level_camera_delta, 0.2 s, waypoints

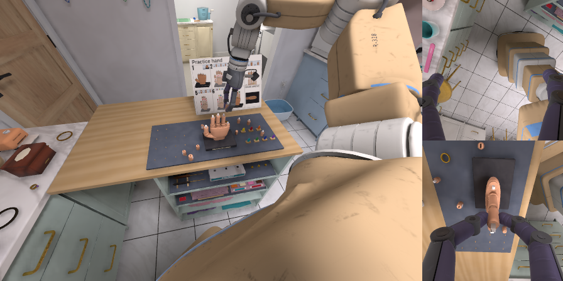R 63 326 474, -14 99 -3, 18 0 -98, 9, tips 0 -12 146, 0 13 146. L -413 199 -55, 0 100 0, 76 0 65, 126, tips 0 75 146, 0 -74 147. Base. Head -40 48. Camera 536, 0 74 67, 100 0 0

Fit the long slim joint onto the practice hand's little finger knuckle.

R512532502500500499491t500512495i500481491 L500500500500500500500 B500500500
